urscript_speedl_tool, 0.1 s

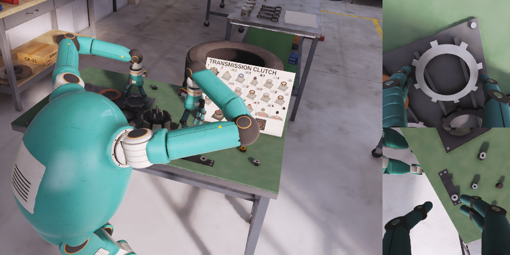R 64 774 1129, 1 100 1, 63 -1 77, 52, tips 0 -35 145, 12 34 146, -12 35 147. L -207 928 1552, 0 100 -1, 78 -1 -63, 126, tips 0 75 146, 12 -75 146, -12 -74 146. Base. Camera 945, 5 57 82, 100 -8 0

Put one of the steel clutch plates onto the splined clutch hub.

speedl(in_tool([0.000, 0.000, 0.000, 0.00, 0.00, 0.00]), a=5) # right
rq_move(150) # right
set_thumb([0.000, 0.000, 0.000]) # right
set_index([0.000, 0.000, 0.000]) # right
set_middle([0.000, 0.000, 0.000]) # right
speedl(in_tool([0.003, -0.001, 0.006, 0.00, 0.00, 0.00]), a=5) # left
rq_move(0) # left
set_thumb([0.000, 0.000, 0.000]) # left
set_index([0.000, 0.000, 0.000]) # left
set_middle([0.000, 0.000, 0.000]) # left
set_base([0.000, 0.000, 0.00])
